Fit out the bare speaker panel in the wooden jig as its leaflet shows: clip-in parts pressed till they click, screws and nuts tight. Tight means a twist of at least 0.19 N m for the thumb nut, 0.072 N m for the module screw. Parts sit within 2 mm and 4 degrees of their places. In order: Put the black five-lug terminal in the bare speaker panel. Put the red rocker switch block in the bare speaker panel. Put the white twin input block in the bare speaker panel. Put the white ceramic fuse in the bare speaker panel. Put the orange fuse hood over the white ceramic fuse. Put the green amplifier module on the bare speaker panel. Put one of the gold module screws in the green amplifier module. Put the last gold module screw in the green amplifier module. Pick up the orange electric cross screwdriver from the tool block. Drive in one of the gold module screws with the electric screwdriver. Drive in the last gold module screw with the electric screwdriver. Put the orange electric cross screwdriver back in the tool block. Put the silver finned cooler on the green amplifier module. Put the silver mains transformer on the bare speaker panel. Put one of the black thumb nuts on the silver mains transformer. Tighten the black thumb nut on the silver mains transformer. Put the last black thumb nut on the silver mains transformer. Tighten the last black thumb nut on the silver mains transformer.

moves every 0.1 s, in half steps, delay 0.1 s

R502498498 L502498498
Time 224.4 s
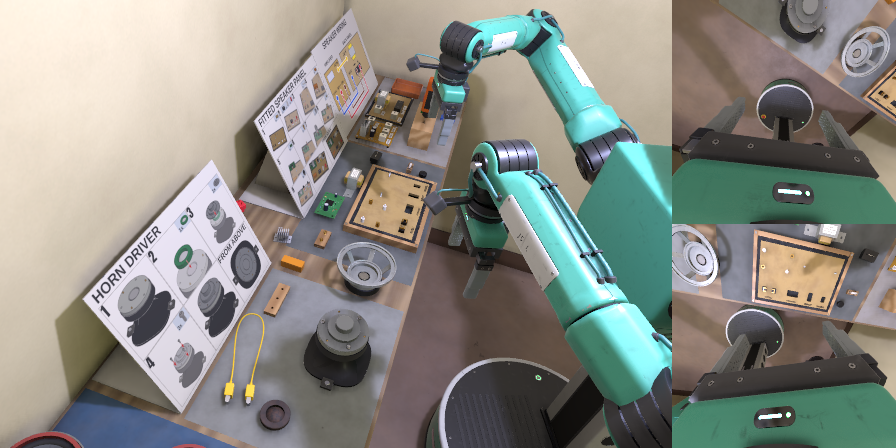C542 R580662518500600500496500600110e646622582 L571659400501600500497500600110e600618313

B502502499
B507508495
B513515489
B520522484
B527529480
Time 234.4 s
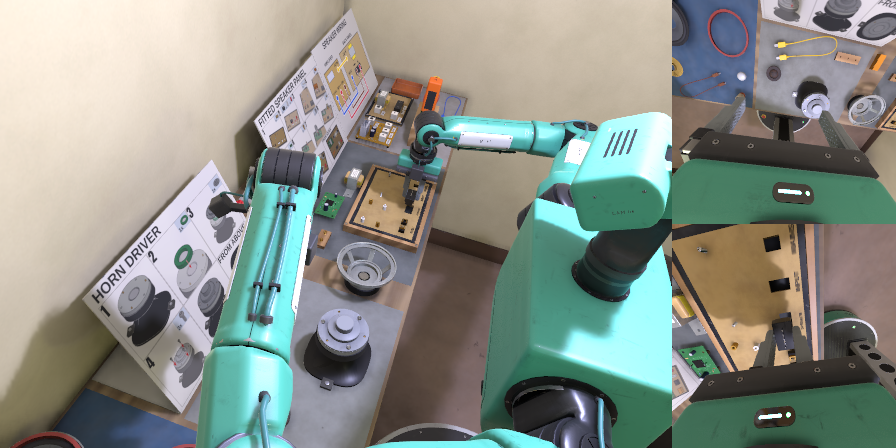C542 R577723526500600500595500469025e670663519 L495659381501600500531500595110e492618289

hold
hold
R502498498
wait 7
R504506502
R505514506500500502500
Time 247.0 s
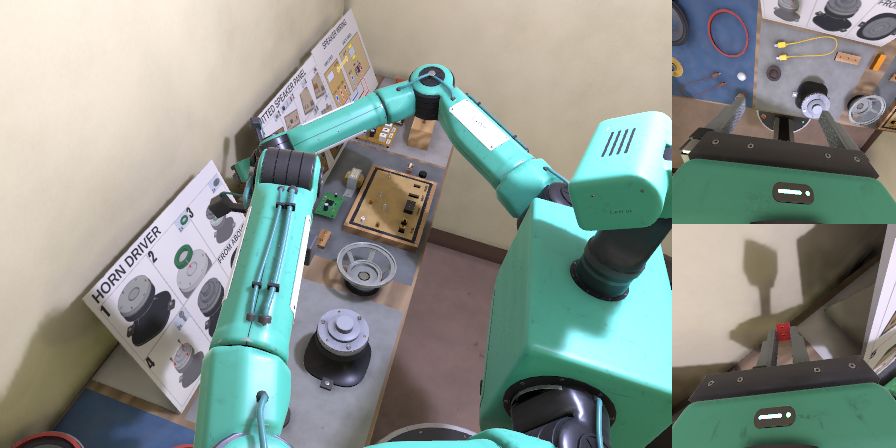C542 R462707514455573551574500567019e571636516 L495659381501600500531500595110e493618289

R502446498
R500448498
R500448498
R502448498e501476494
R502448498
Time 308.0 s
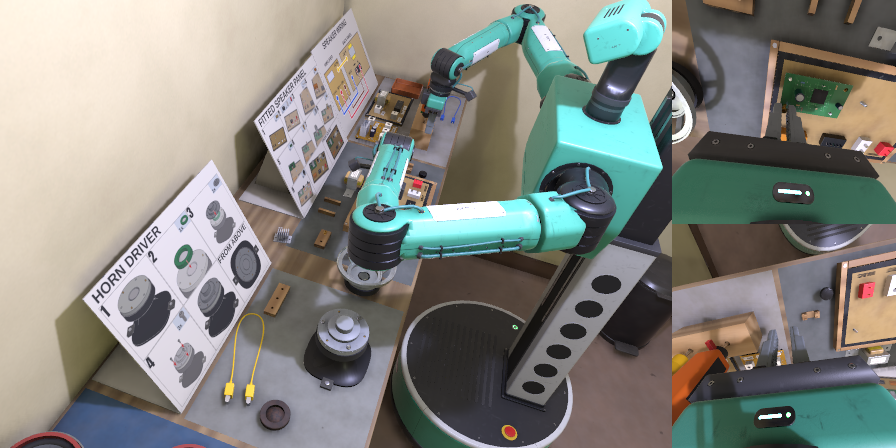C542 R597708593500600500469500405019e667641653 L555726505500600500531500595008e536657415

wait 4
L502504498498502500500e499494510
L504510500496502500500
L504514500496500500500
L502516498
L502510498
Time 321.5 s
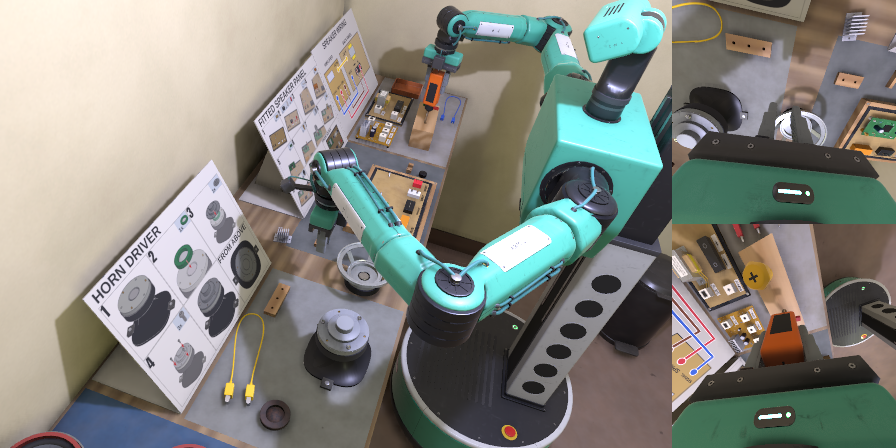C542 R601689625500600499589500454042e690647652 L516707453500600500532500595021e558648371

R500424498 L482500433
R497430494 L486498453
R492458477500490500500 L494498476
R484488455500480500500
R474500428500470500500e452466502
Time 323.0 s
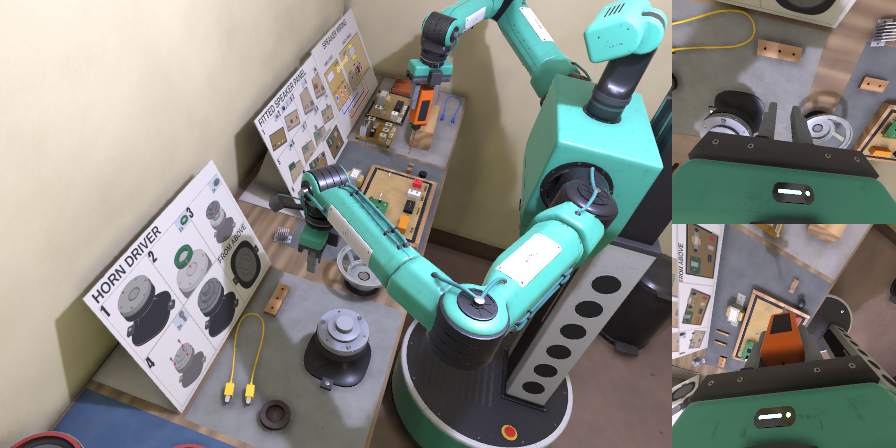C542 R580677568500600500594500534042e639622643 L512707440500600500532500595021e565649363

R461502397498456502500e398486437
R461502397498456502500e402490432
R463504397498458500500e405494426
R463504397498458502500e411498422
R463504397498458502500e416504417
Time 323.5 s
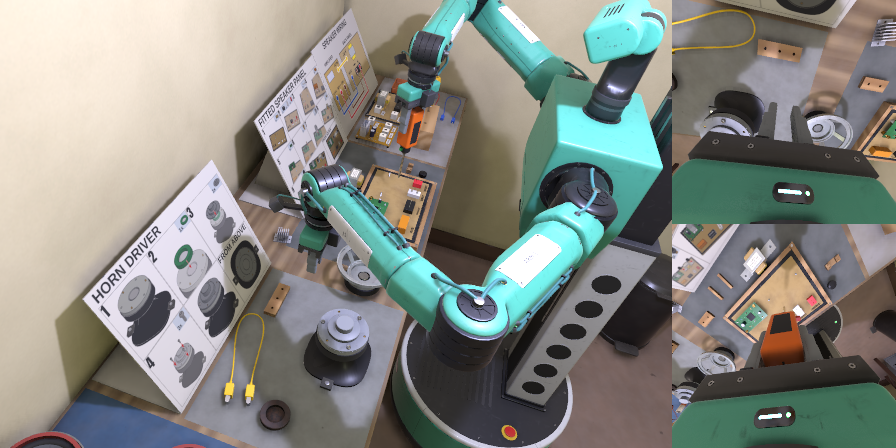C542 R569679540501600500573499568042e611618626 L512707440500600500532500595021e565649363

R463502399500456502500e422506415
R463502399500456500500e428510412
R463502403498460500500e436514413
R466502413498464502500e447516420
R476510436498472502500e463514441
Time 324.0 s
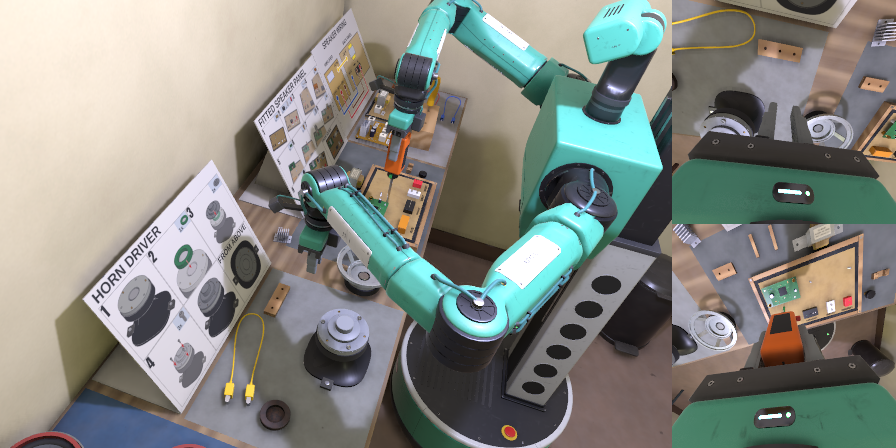C542 R558681512501600500541499591042e591619602 L512707439500600500532500595021e565649363

R487516461498482502500e477514462
R495510484
hold
R500496502500500500500
hold
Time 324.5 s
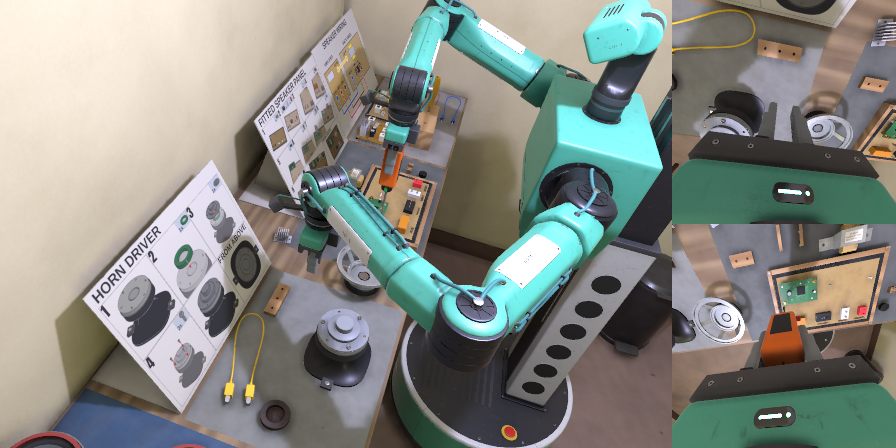C542 R555683505500600500530500595042e585622593 L512707440500600500532500595021e565649363

hold
hold
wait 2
R504496502 L502498504
R504496504
R504496504 L502496504
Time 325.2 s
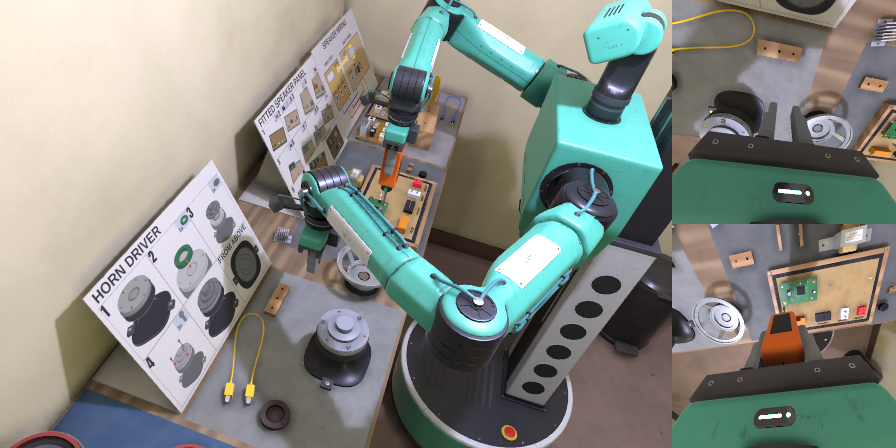C542 R555683505500600500530500595042e585622593 L512707440500600500532500595021e564649363

hold
hold
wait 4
R502506502500500502500
R500516504500500504500
R500514504
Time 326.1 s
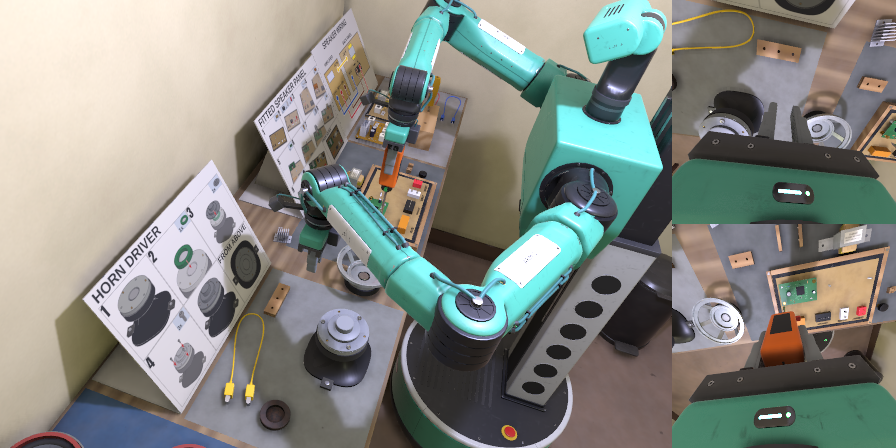C542 R555684505500600500530500595042e585622593 L512707440500600500532500595021e564649363

R502506502
R502502502
R504500502
R504502502
R502504502
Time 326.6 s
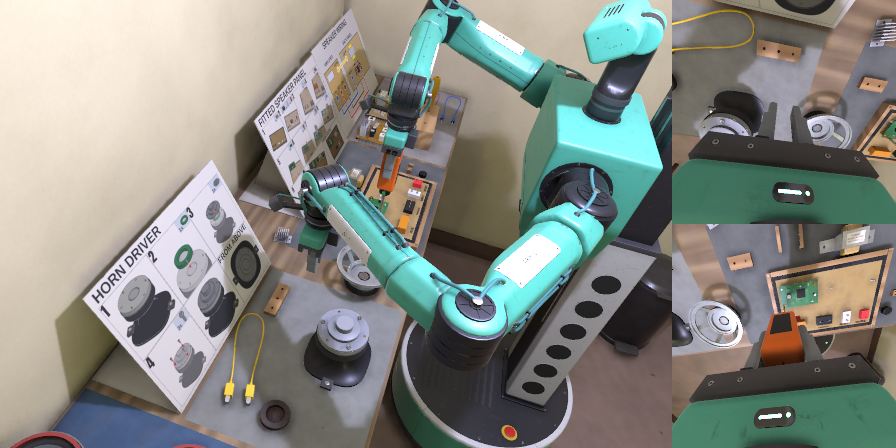C542 R555687505499600500530500595042e585624594 L512707440500600500532500595021e564649363

R502502502
hold
hold
R502504500
R502508500
R502510502
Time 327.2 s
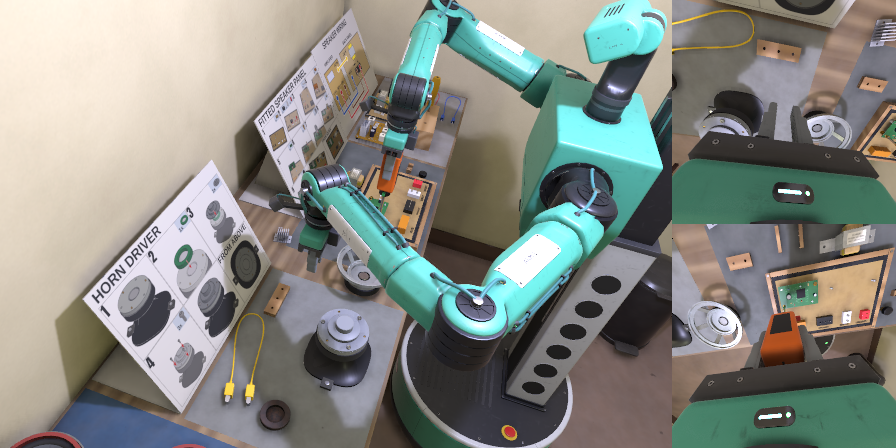C542 R555688505499600500530500595042e585624593 L512707440500600500532500595021e564649363

hold
hold
hold
hold
hold
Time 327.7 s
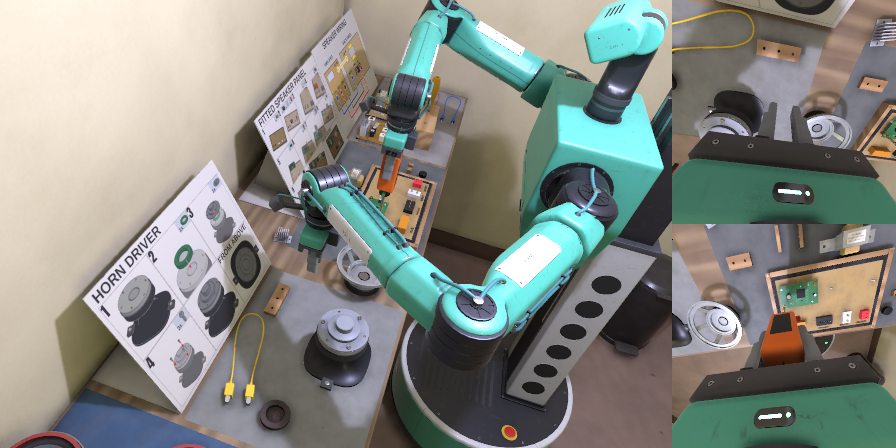C542 R555688505499600500530500595042e585624594 L512707440500600500532500595021e564649363

hold
hold
hold
R504510500
hold
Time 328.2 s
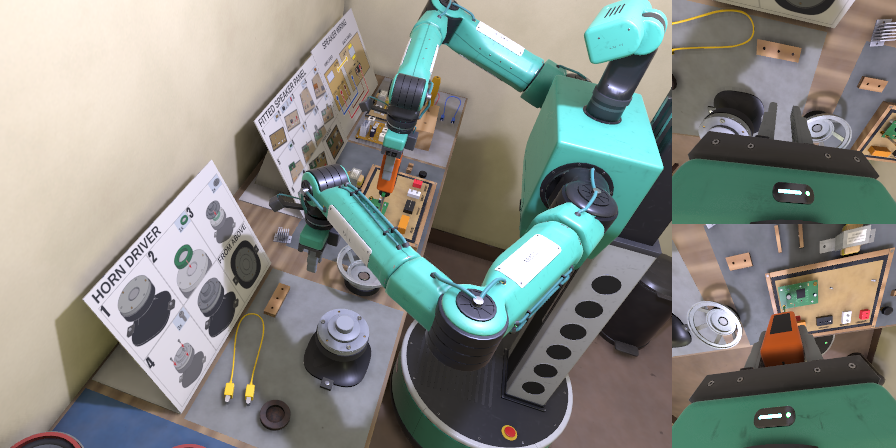C542 R555688505499600500530500595042e585624594 L512707440500600500532500595021e564649363

hold
hold
hold
hold
hold
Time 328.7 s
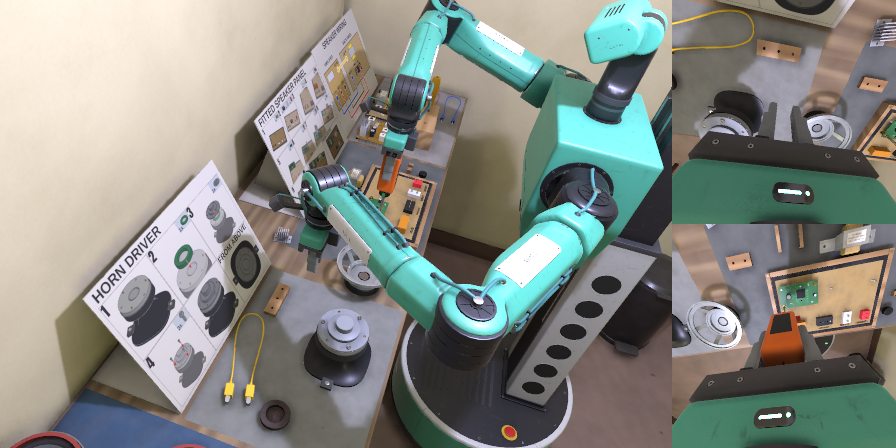C542 R555688505499600501530500595042e585624593 L512707440500600500532500595021e564649363

R502508502
hold
hold
hold
hold
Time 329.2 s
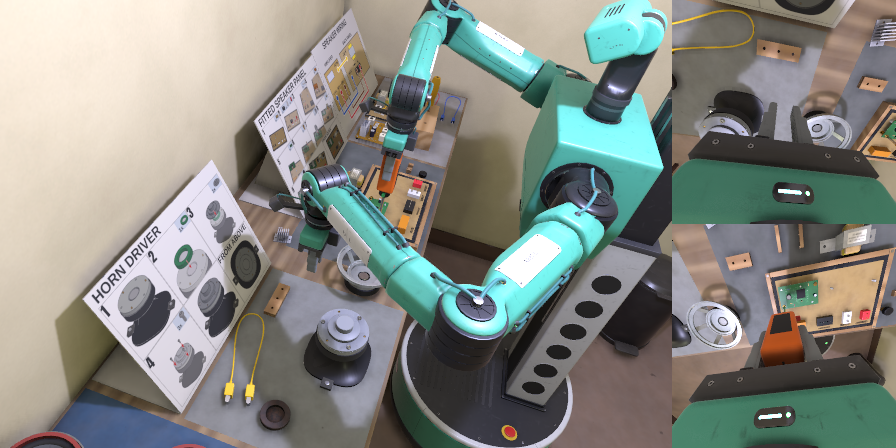C542 R555689505499600501530500595042e585624593 L512707440500600500532500595021e564649363

R502508500
hold
hold
hold
R504508502
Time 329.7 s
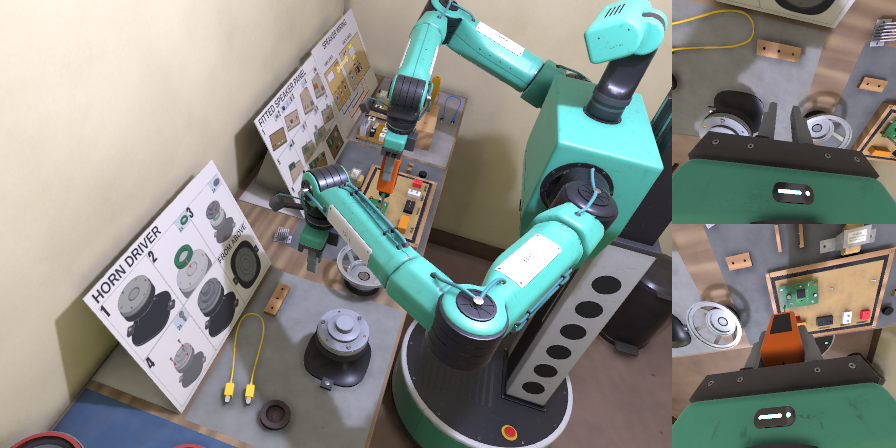C542 R555689505499600501530500595042e585624593 L512707440500600500532500595021e564649363

hold
hold
hold
R502508502
hold
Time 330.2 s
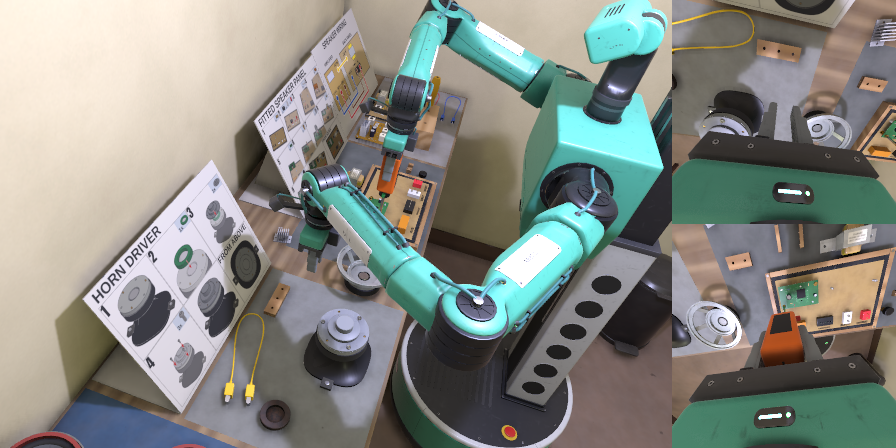C542 R555689505499600500530500595042e585624594 L512707440500600500532500595021e564649363

hold
hold
R502508500
hold
hold
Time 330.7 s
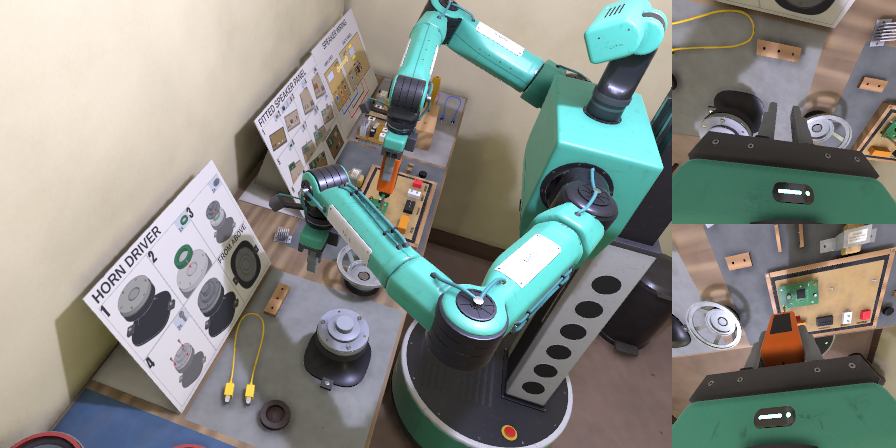C542 R555689505499600500530500595042e585625593 L512707440500600500532500595021e564649363

hold
hold
hold
R502508502500500500500
hold
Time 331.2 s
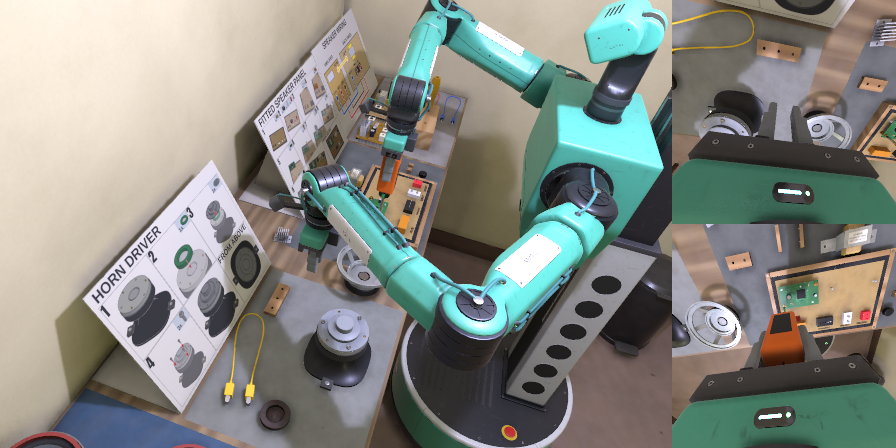C542 R555689505499600501529500596042e585625593 L512707440500600500532500595021e564649363

hold
R502508502
hold
hold
hold
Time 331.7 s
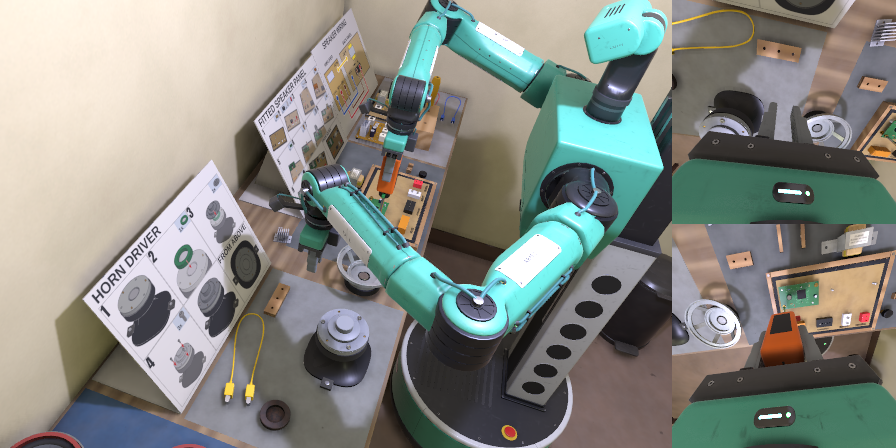C542 R555689505499600501528500596042e585625593 L512707440500600500532500595021e564649363

hold
hold
hold
R502510502
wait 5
R502506502
R502500502500500500500
R502500502500490500500
R504498502500480500500
R504496502500484502500
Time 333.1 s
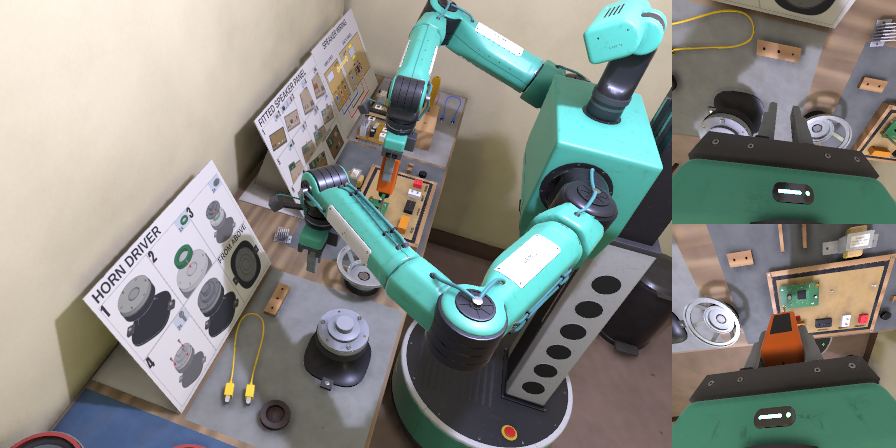C542 R555689505499600500522500598042e584625594 L512707440500600500532500595021e564649363

R504494502
R502488502
R502482502
hold
hold
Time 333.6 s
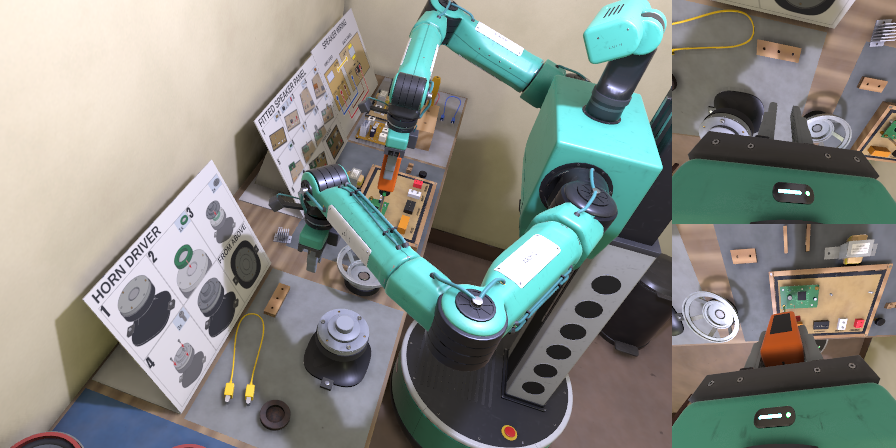C542 R555687505498600501519500598042e585625594 L512707440500600500532500595021e564649363

hold
R501470508
R500446520500502500500
R496446551500508500500e527476538
R491462581500512500500e535488557 L504498502
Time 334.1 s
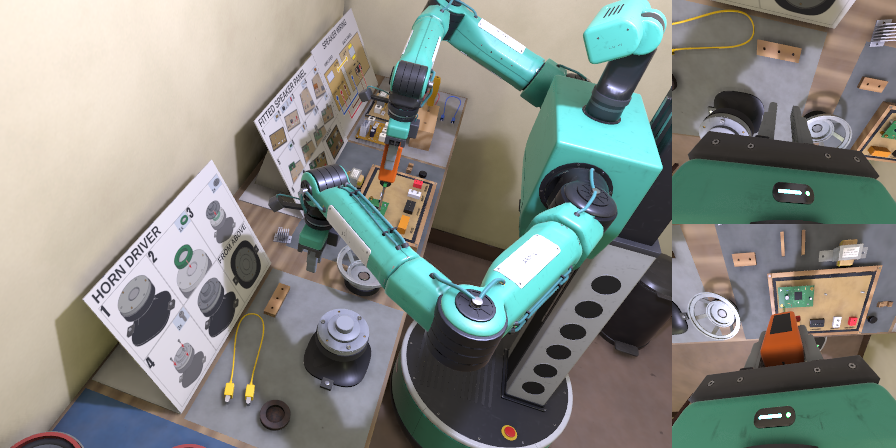C542 R554680508499600501520500598042e586622595 L512707440500600500532500595021e564649363

R488490591500512500500e536504565
R489516581500510500500e529516556
R495530555500508500500e517520537
R499530530
R501518512500502500500
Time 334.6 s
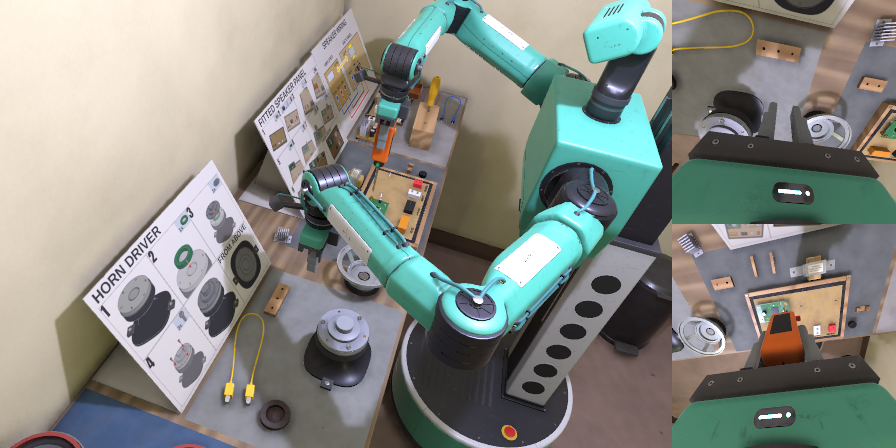C542 R552682528499600500530500596042e595623610 L512707440500600500532500595021e565649363

R503504506
hold
hold
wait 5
R504504500
R506510499
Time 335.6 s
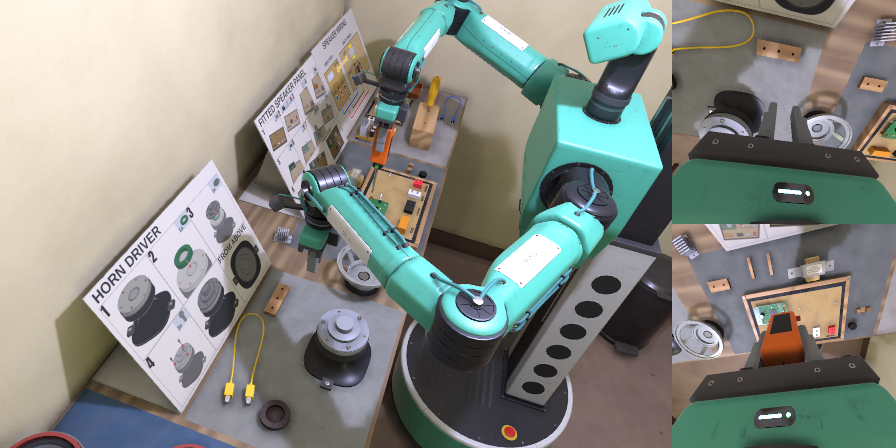C542 R551684529499600500530500595042e595624611 L512707440500600500532500595021e564649363

R506508499
R504504502
R502502502
R502502500
R504504500
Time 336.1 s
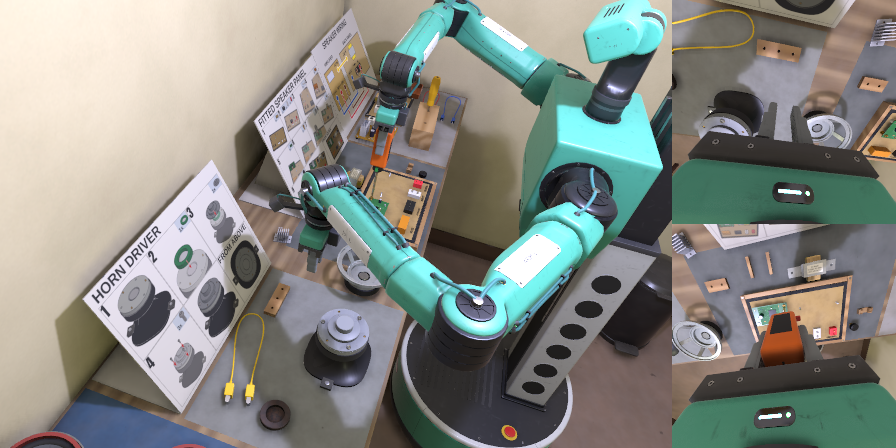C542 R552687529499600500530500595042e595626612 L512707440500600500532500595021e564649363

R504506502
R502502502
hold
hold
R502506502
R502510502
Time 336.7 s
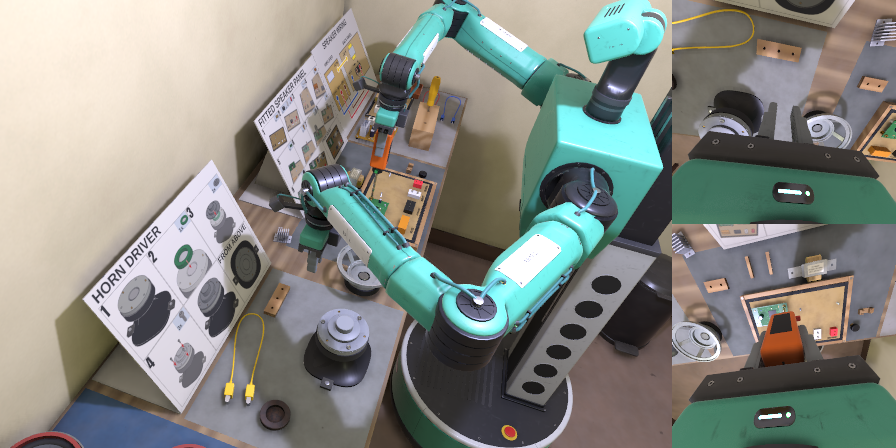C542 R552688528499600500530500595042e595626611 L512707440500600500532500595021e564649363

hold
hold
R502510502
hold
hold
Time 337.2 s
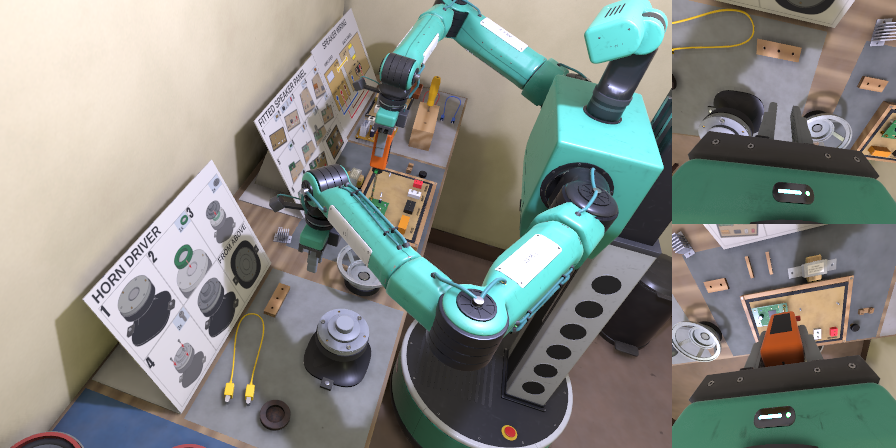C542 R552688528499600500530500595042e595626611 L512707440500600500532500595021e564649363

hold
R502510502
hold
hold
hold
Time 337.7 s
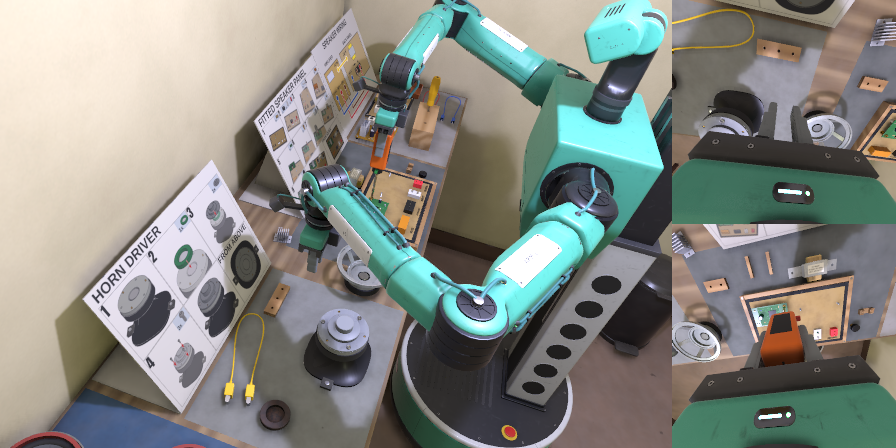C542 R552688528499600500530500595042e595627611 L512707440500600500532500595021e564649363

R504510502
hold
R502510502
hold
hold
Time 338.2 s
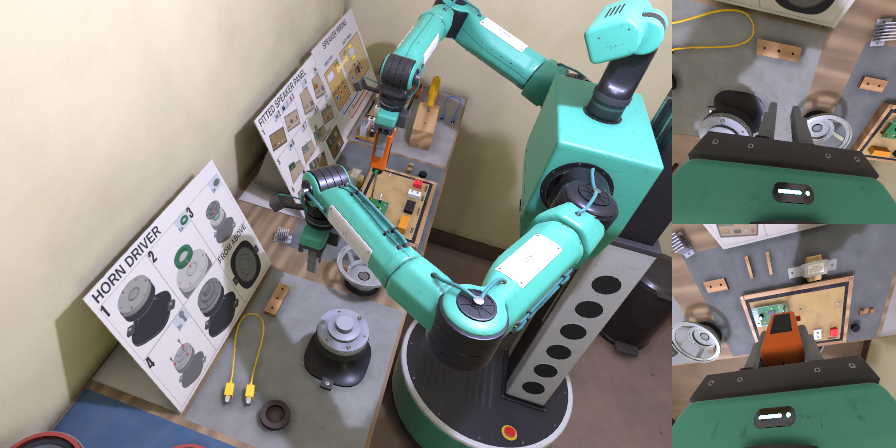C542 R552688528499600500530500595042e595627612 L512707440500600500532500595021e564649363

hold
hold
hold
hold
hold
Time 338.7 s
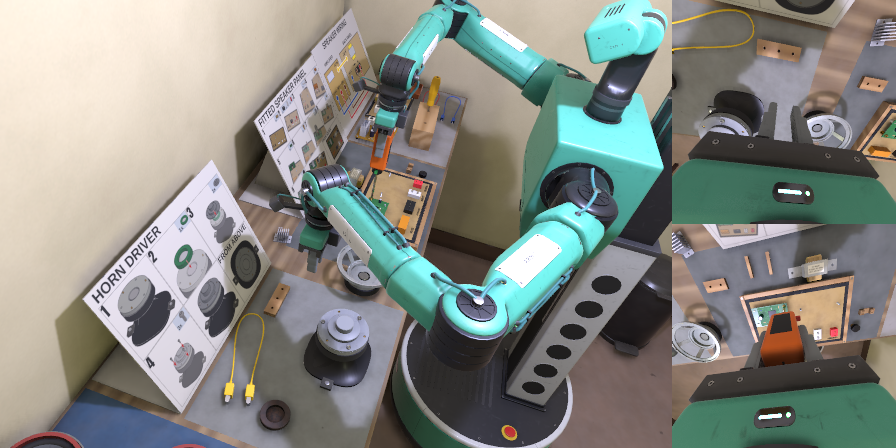C542 R552688528499600500530500595042e595627611 L512707440500600500532500595021e564649363

hold
hold
R502508502
hold
hold
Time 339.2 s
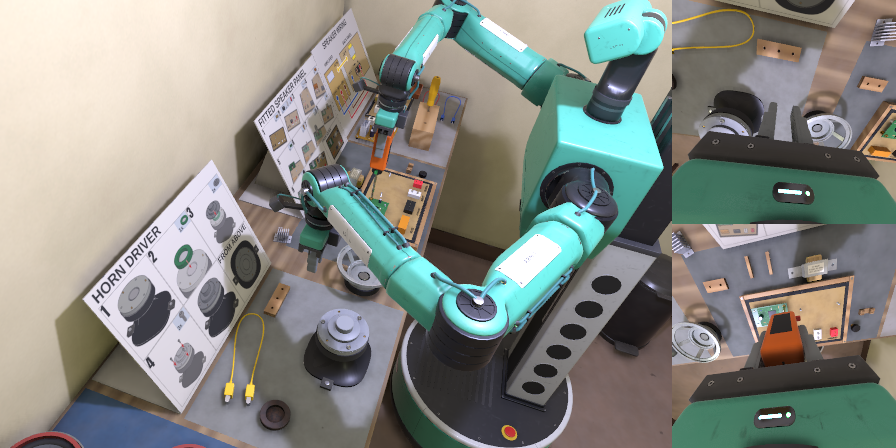C542 R552688528499600500530500595042e595627611 L512707440500600500532500595021e564649363

R504508502
hold
R502508502
hold
hold
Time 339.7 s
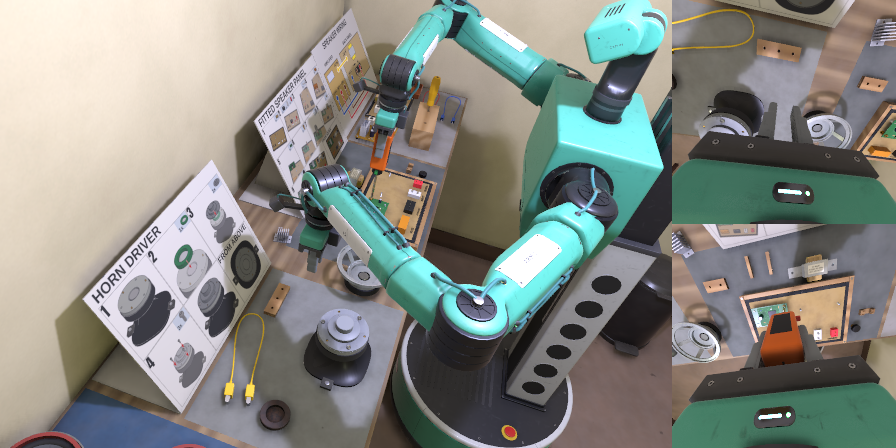C542 R552689528499600500530500595042e595627612 L512707440500600500532500595021e564649363

hold
R504508500
hold
R502508502
R502508502
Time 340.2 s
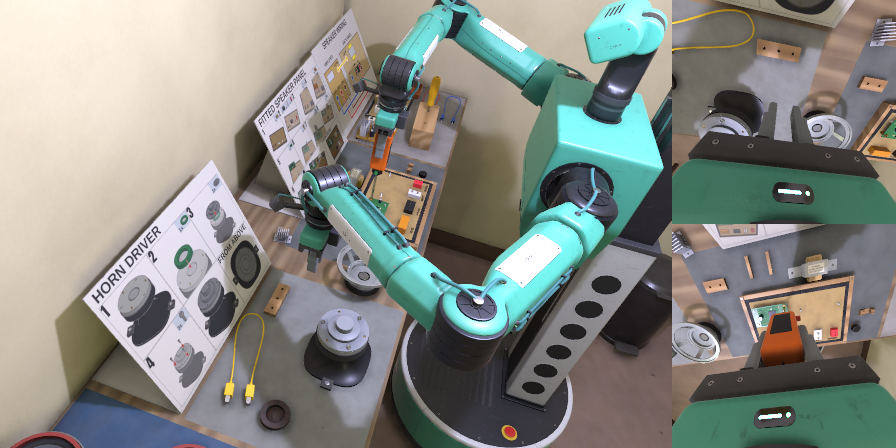C542 R552689528499600501530500595042e594627611 L512707440500600500532500595021e564649363

hold
hold
hold
hold
hold
